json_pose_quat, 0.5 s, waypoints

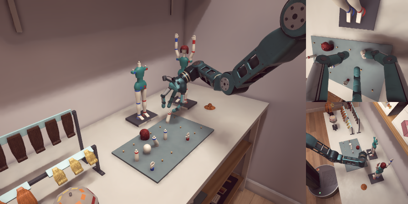R 585 -84 101, 18 39 -90, -39 -81 -43, 46, tips 0 -31 153, 27 16 152, -27 16 152. Base. Camera -10 674 596, 61 -66 -44, -74 -67 -2
{"arm": {"position": [0.585, -0.084, 0.101], "rotation": [0.215, -0.951, 0.216, -0.046], "gripper": 0.046, "thumb": [0.000, -0.031, 0.153], "index": [0.027, 0.016, 0.152], "middle": [-0.027, 0.016, 0.152]}, "base": [0.000, 0.000, 0.000]}

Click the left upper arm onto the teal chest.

{"arm": {"position": [0.587, -0.084, 0.041], "rotation": [0.212, -0.949, 0.227, -0.051], "thumb": [0.000, -0.031, 0.152]}}
